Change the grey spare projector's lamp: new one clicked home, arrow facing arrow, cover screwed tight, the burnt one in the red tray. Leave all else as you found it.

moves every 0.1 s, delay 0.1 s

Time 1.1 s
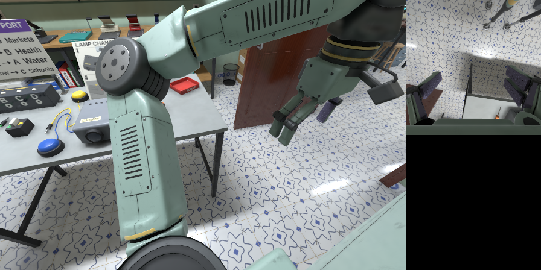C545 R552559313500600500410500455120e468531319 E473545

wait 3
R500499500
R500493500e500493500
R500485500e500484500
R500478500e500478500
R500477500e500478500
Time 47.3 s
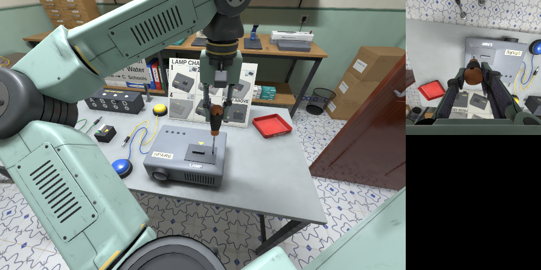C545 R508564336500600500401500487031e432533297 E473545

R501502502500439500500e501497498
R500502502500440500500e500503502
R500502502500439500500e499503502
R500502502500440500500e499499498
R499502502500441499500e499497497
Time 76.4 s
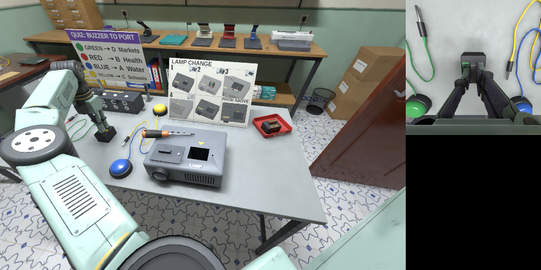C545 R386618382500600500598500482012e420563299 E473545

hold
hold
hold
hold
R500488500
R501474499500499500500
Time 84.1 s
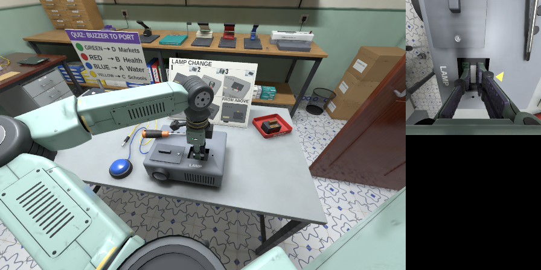C545 R495613339500600500517500598019e418551291 E473545

R500498500
R500488500
R500478499500501500500
R499472499500505500500
R496472500500512500506
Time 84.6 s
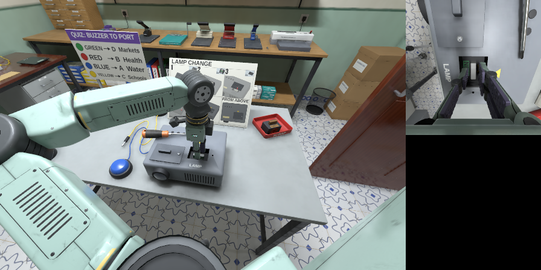C545 R495606339500600500519500598022e418548290 E473545

R491480500500527500500
R486488500499541500500e492518499
R484493500499549500500e491525501
R484495500500549500500e493513495
R484496500500549501500e494503491
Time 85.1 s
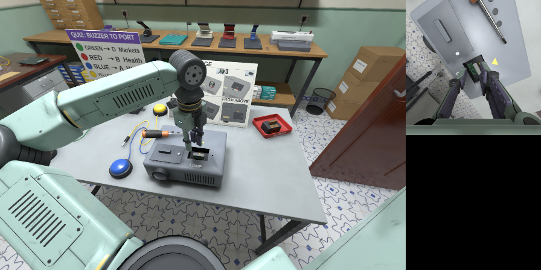C545 R489598338501600500575500566028e415555288 E473545

R484496500500550501500e495494487
R484498500500550500500e494496486
R483498500500551500500e494499487
R484498500500551500500e495497487
R485498500500549500500e495499488
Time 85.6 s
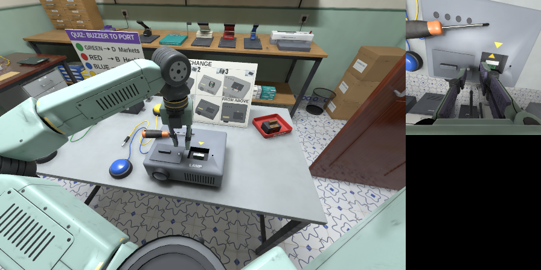C545 R480596339500600500598500479028e412553281 E473545

R484498499500550500500e495498487
R483498500500551500500e495498487
R484498500500550500500e496498488
R484498500500550500500e496503491
R485498500500547500500e496500490
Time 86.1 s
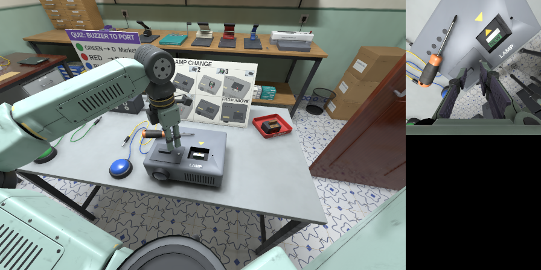C545 R471595338500600500541500409028e409553275 E473545

R486498500500543500500e496503492
R490499499500532501500e498498492
R494500500500518501500e500492492
R497500500500509500500e501492495
hold
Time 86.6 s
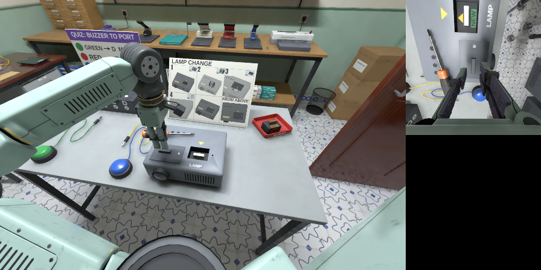C545 R465594338500600500483500401028e408551271 E473545

hold
hold
hold
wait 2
R500507500
R500516500
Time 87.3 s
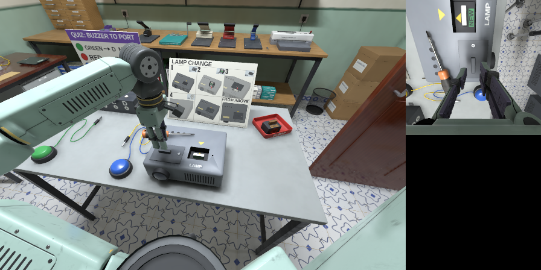C545 R465595338500600500482500402028e408552271 E473545

R500521500
R500520500
R500516500
R500512500
R500506500
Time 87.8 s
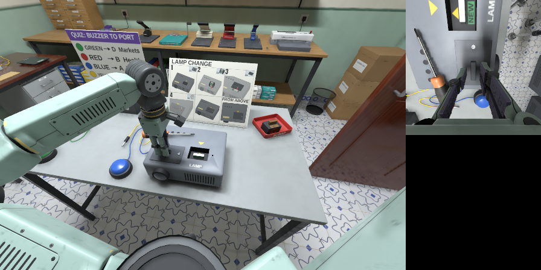C545 R465604338500600500482500402028e407556271 E473545

R500502500
hold
R500500500500500500472
hold
hold
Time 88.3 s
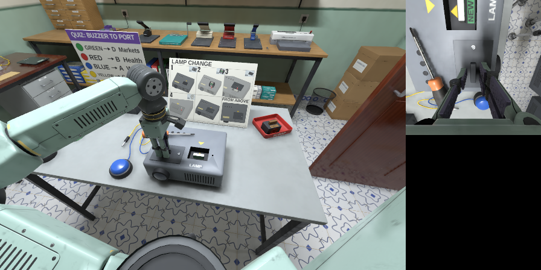C545 R466605338500600500482500402020e407556271 E473545

hold
hold
hold
hold
hold
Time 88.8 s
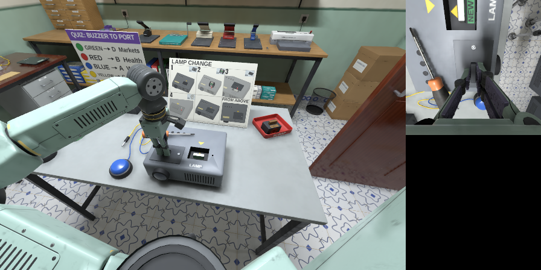C545 R466605338500600500482500402011e407556271 E473545

R504492500
R512485500
R532486501
R549493501
R555498501
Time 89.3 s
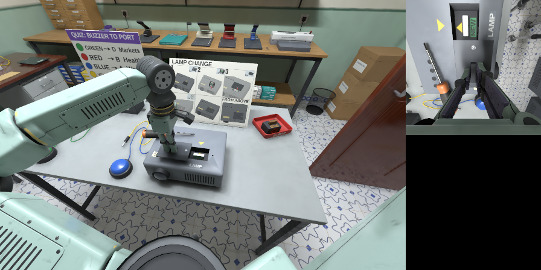C545 R478601339500600500482500402011e411551279 E473545

R551501501
R536502500
R522501500
R510500500
R503500500
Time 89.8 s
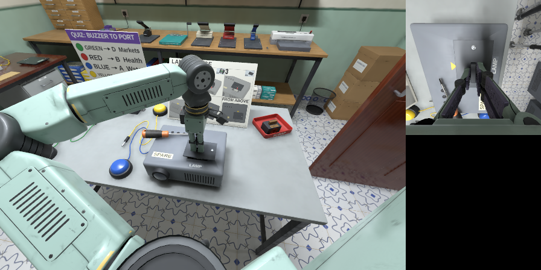C545 R495601339500600500482500402011e419547291 E473545

hold
hold
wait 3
R500506500
R500513500501499501500
R500514500
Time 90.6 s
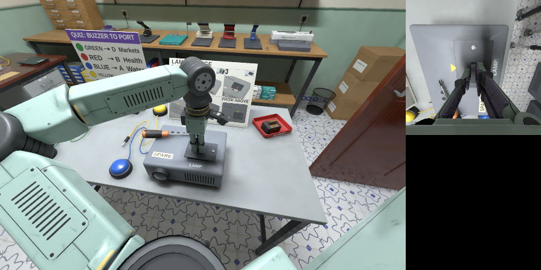C545 R495604339500600500483500402011e419548291 E473545

R500510500500500500500
R500506500
hold
hold
R500501500
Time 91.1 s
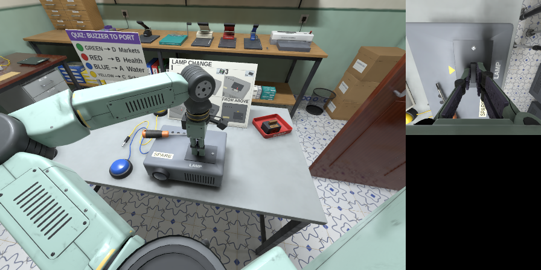C545 R495606339500600501483501402011e418549291 E473545

R499499499
R499500499
R500501499
R500502500
R500503500
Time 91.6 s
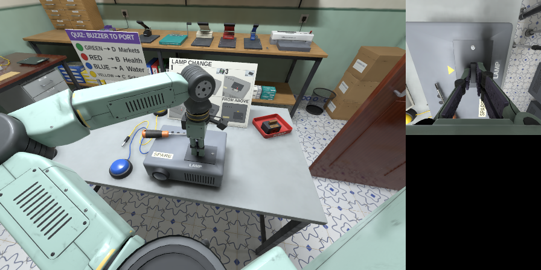C545 R495606338500600500483500402011e418549291 E473545

hold
hold
R500501500
hold
R500501500500500500517
hold
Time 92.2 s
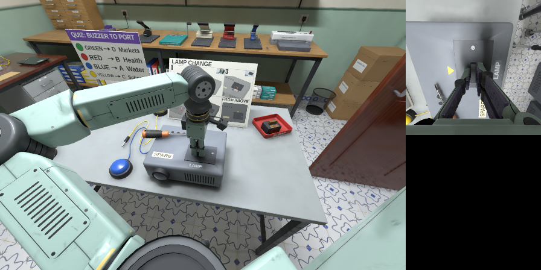C545 R495607338500600500483500402011e419550291 E473545

hold
hold
hold
hold
R500498500
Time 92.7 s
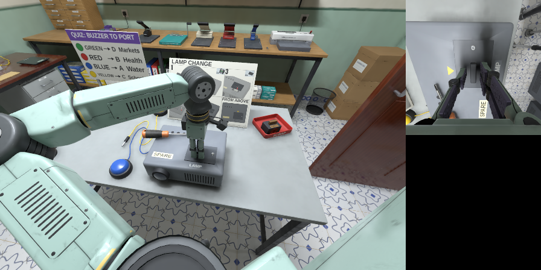C545 R495607338500600500483500402028e418550291 E473545

R499489500
R497479501501499498524
R484472507501498491500
R470471513500496484500
R459480517500495478500
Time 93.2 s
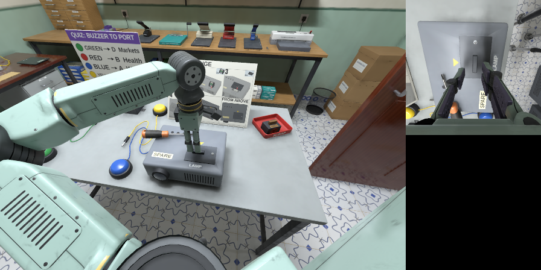C545 R488595341512599501486503401044e413552284 E473545

R456492519500495475500
R453500520499495474500
R454503519499495475500
R453504520499495475500
R453503520498495475500
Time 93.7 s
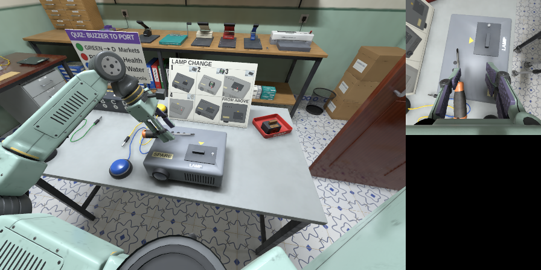C545 R464594352556583503497505400052e404577270 E473545

R456503518497495476500
R461503516498496478500
R471503513498498484500
R483502508499499491500
R494500504500499496500
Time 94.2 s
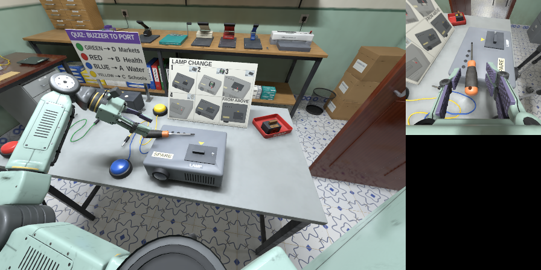C545 R446595359581559503504500400052e405589272 E473545

hold
R500500500
R500500500
hold
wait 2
R500505500500500495500
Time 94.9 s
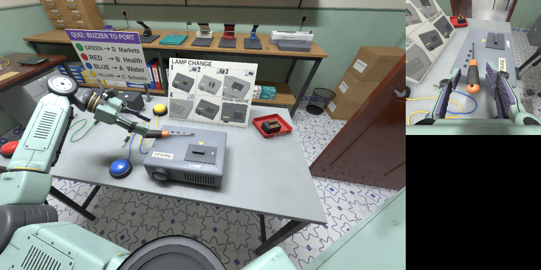C545 R445595360582557504505501400052e405590273 E473545

R499511500500500489500
R498516501500500483500
R498519501501500479500
R499519500501500479500
R499517500501500480500
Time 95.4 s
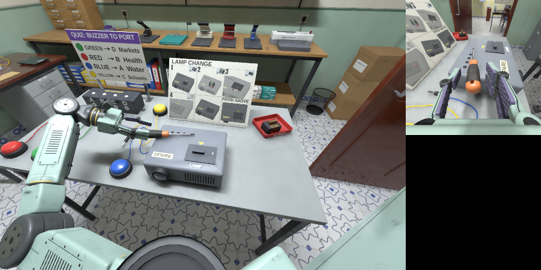C545 R445603360595530505505500400052e409607272 E473545

R500513500501500483500
R500510500501500487500
R500508500500500490500
R500505500500500493460
R500502500500500496460
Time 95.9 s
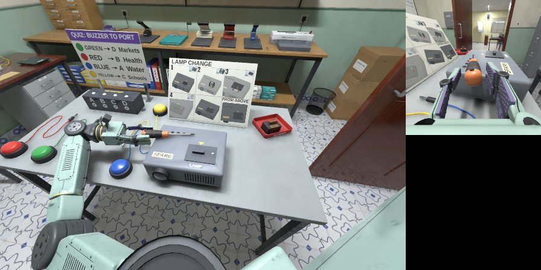C545 R444609360600506505505500400051e413617272 E473545

R501501500500501499460
R501500500500501500460
R500500500500500500463
hold
hold
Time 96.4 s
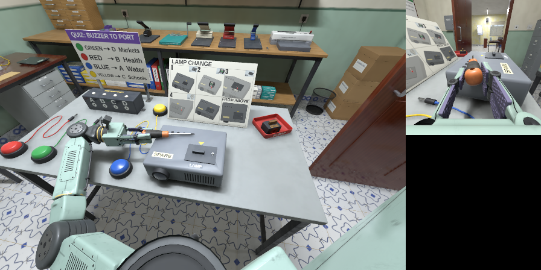C545 R445609360600505504504500400032e414618273 E473545

hold
hold
hold
R500485500498500504500
R501470500494499509500e487473498
R504458500484497514500e481456496
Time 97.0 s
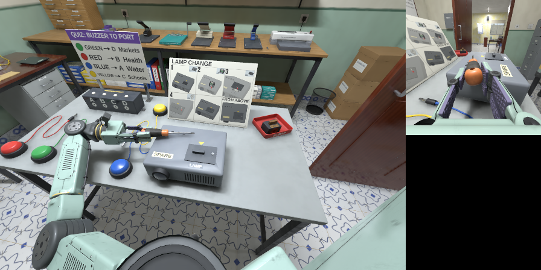C545 R445603360599512505505496400032e411612272 E473545

R507456499474495517500
R510456498468491518500
R514461496466488517500
R518467493466485516500
R521470490466483516500
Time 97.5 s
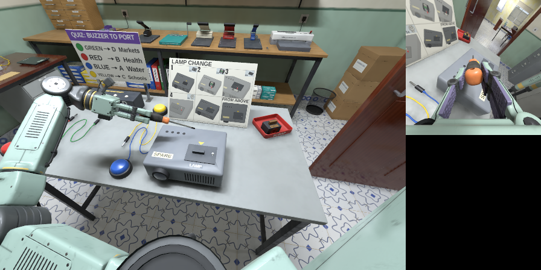C545 R450583359590543504526452416032e404588271 E473545

R523473488467480515500
R524477489469478515500e506437487
R526479489469476515500e512434487
R528479488470474515500e515443491
R529481488473472515500e513462497
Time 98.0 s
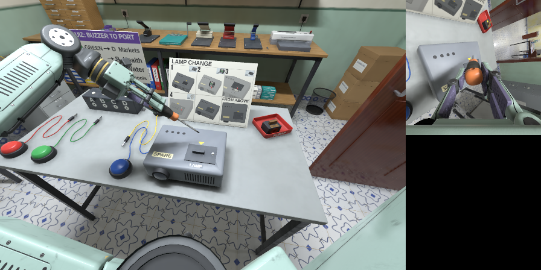C545 R465569352569572503571433481032e408548264 E473545

R530482489475471514500e511476505
R532483489476468514500e512480511
R533484489478467515500e514481515
R535486489481467516500e516481519
R536488489483466516500e519481523
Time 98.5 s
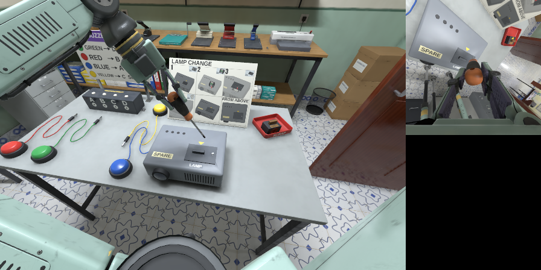C545 R483560346543590502577462551032e415535270 E473545

R538490488486466516500e522481527
R540491487488465518500e527480531
R541494488491467518500e532480534
R541498489494470518500e535487539
R532505492497477515500e529495535
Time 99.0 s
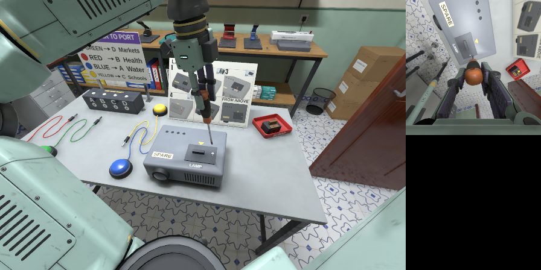C545 R504556339509600500538496592032e431525287 E473545

R519511497499486509500e518500524
R507509499500494503500e507502511
R501503500500498501500e502501504
hold
hold
